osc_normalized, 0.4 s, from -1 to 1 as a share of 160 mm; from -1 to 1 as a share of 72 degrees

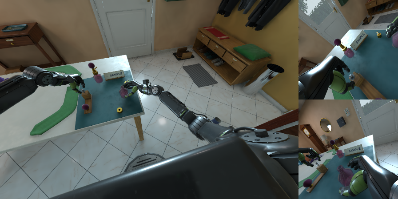R 560 13 47, -1 91 -41, 100 3 6, 71, tips 15 6 125, 21 91 126, 4 93 125, -12 93 122, -28 94 107. L 606 261 97, 1 0 -100, -94 34 -1, 19, tips 15 -23 125, 15 -70 126, 6 -44 74, -9 -40 66, -21 -39 60. Base. Camera 93 -19 569, 56 -16 -81, -28 -96 0

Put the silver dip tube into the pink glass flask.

[-0.004, 0.061, -0.027, 0.000, 0.000, 0.000, -0.57, 0.000, 0.000, 0.000, 0.000, 0.000, 0.000, 0.000, 0.000, 0.000, 0.000, 0.000, 0.000, 0.000, 0.000, 0.000, -0.002, 0.001, -0.032, 0.000, 0.000, 0.000, 0.61, 0.000, 0.000, 0.000, 0.000, 0.000, 0.000, 0.000, 0.000, 0.000, 0.000, 0.000, 0.000, 0.000, 0.000, 0.000, 0.000, 0.000, 0.000]
